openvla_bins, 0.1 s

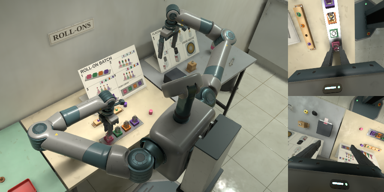R 138 -271 1678, -6 68 73, -63 54 -56, 128. L -195 193 1525, -6 69 73, 66 57 -49, 24. Base. Camera 2137, 6 -69 -72

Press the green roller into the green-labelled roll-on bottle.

128 128 128 128 128 128 255 130 117 128 128 128 128 48 128 128 128
